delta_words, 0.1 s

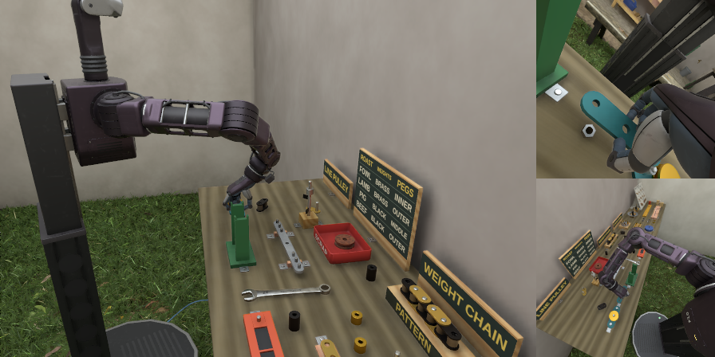R -93 540 1065, 0 100 0, -98 0 -19, 15, tips 14 19 91, 14 57 92, 5 36 54, -8 34 49, -18 34 44. Base. Camera 593, 0 37 93, 100 0 0

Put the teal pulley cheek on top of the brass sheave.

R left 8 away 39 tipaway 0 close 15t501512495i502485493m500500499r499501499l500500499 B500500500
